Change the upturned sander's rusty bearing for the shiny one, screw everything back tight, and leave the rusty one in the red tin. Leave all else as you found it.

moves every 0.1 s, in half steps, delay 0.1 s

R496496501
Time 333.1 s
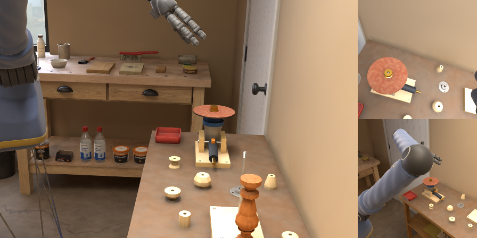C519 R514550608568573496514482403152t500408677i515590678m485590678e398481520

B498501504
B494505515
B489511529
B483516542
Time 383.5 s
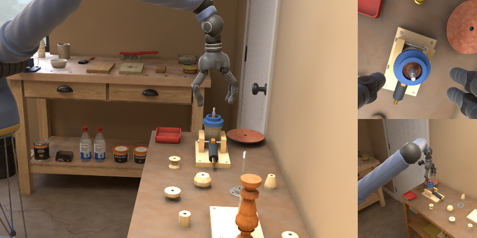C519 R538608629508600499597492523088t500444677i515554678m485554678e435500575

R497550495503572506500e527528508
R494538499500566502500e523536495
R494530501500558500500e522546485
R498526502500548498500e518542484
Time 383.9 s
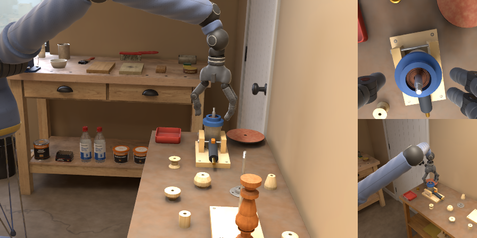C519 R537620627499600500595500468088t500444677i515554678m485554678e441506576

R498522500500538498500e518544484
R498514500500528500500e524568473
R498506500500518500500e527580469
R498502500500508500500
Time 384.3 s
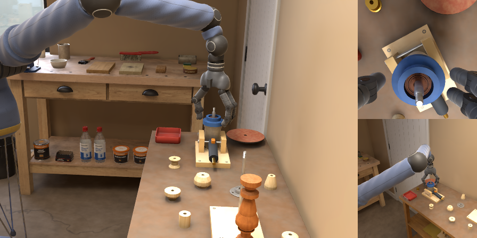C519 R537625627500600500583500444088t500444677i515554678m485554678e444516571

hold
hold
hold
R496498499
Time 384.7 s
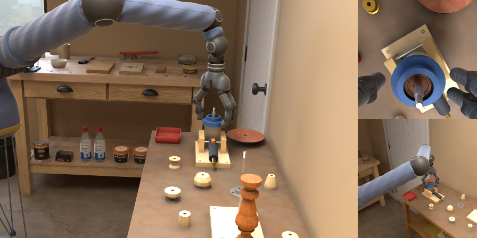C519 R537625627500600500582500443088t500444677i515554678m485554678e445521568

hold
R496500499
hold
hold
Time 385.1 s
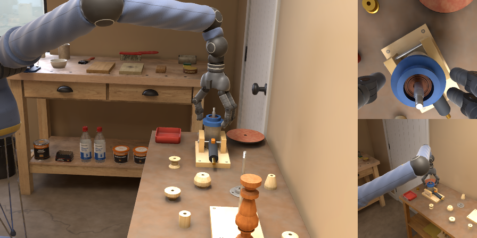C519 R537625627500600500582500443088t500444677i515554678m485554678e445521568

R498496500
hold
Rt500503500i500497500m500496500
Rt500504500i500495500m500495500
Rt500504500m500495500e505500507
R498498500500498500500t500504500i500495500m500495500
Rt500505500i500495500m500495500
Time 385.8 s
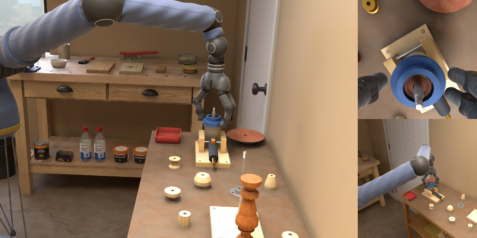C519 R537626627500600500582500443081t500447677i515551678m485550678e445521568

R498498500500498500500i500495500m500495500
R496496499500496500500t500505500i500495500m500495500
Rt500505500i500495500m500495500
Rt500505500i500495500m500500501
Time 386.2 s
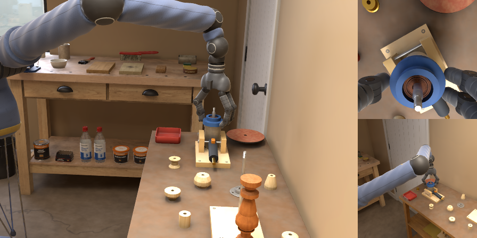C519 R537626627500600500583500445071t500452677i515546678m485545678e445520569

R496496499500498498500t500504499i500497500m500497500
Rt500514497i500489498m500488498
R498496500500498500500t500525494i500481496m500480496
R498496500500492500500t500528493i500478495m500477495
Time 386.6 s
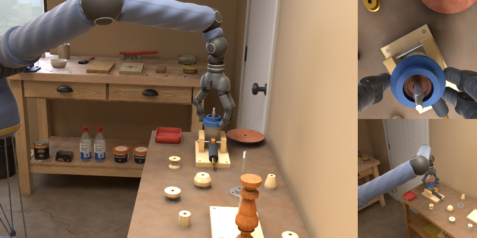C519 R537626627500600500584500446068t500454677i515544678m485545678e445520568

R498494500500460500500t500529492i500477495m500477495
R496494499500424500500t500529493e499474518
R496494499500404500500i500478496
R498494498500398500500
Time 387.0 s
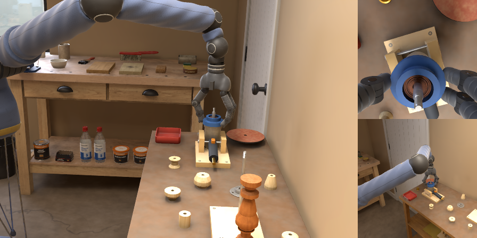C519 R537626627500600500593500463066t500455676i515543678m485543678e444517570

R498494498500398500500
R498494498500398498500e496464530
R498494498500396498500
R498494500498396500500
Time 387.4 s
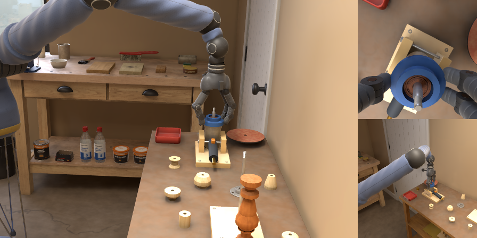C519 R537626627500600500593500536065t500455676i515543678m485543678e442509575

R498494500498396500500
R498492500500396500500e497462538
R498492498500394500500e496462542
R498494498498392498500e498464546
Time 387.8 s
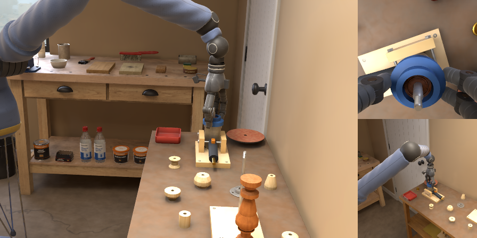C519 R537626627500600500532500595065t500455676i515543678m485543678e440500582

R498492500498392498500
R498492500500392500500
R498492500500392500500
R498492500498390498500e500466559
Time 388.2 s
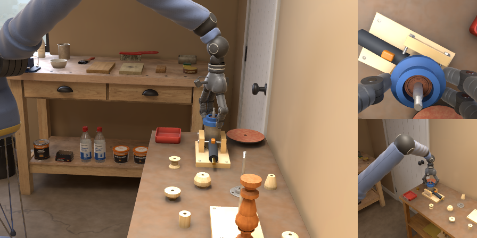C519 R537626627499600500454499589065t500455676i515543678m485543678e439491592

R498492500498390498500e499466563
R498492500500392498500e502472561
R498492500500392498500e502476557
R496492499500390498500
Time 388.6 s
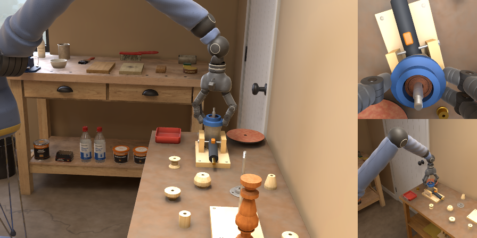C519 R538626627499600500404499527065t500455676i515543678m485543678e437482604

R496492501500390498500
R496492501500392498500
R496492501500392498500
R496492501500390498500
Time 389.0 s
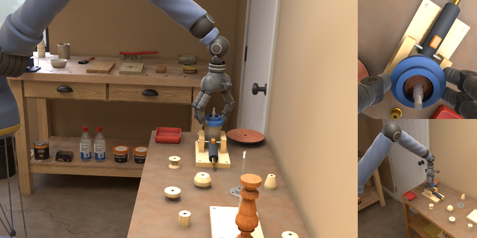C519 R538626627499600500410499457065t500455676i515543678m485543678e436477617

R496490501500392498500
R496490499500398498500e510500560
R496490499502404498500e511504540
R496490499502406500500e512508512
